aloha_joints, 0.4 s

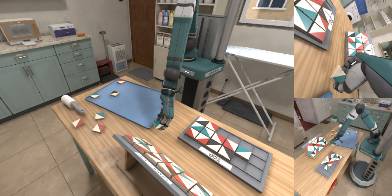R joints -31 34 120 -15 -39, 519 267 66, 33 -24 -91, 48 87 -6, 27, tips 15 18 124, 15 75 126, 6 45 63. Torso joints 630. Base. Camera 853 616 554, -48 -66 -58, -80 60 -1
[-0.544, 0.596, 2.101, -0.255, -0.675, 0.28, 0.015, 0.018, 0.124, 0.015, 0.075, 0.126, 0.006, 0.045, 0.063, 0.630, 0.000, 0.000, 0.000]

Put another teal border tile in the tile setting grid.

[-0.735, 0.558, 2.164, -0.251, -0.694, 0.13, 0.015, 0.028, 0.123, 0.016, 0.065, 0.124, 0.006, 0.045, 0.063, 0.630, 0.000, 0.000, 0.000]
